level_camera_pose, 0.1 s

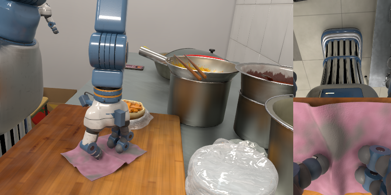R -67 313 528, 0 100 0, 67 0 74, 31, tips 0 -27 114, 15 27 116, -15 27 116. L -487 149 1277, 0 100 0, 100 0 -8, 115, tips 0 72 116, 15 -71 117, -15 -71 117. Camera 360, 3 34 94, 100 -8 0
R483578382500600500567500574031t500500500i500500500m500500500 L378537569500600500600500492115t500500500i500500500m500500500

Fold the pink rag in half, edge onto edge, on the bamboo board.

R483578382500600500567500574023t500505499i500497499m500495499
